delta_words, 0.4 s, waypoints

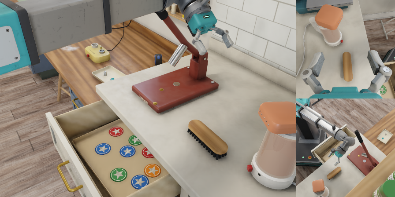R 168 293 608, 40 56 -73, -88 0 -48, 70. Camera 1497, 0 58 81, 100 0 0

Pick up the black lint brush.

R down 93 tipaway 0
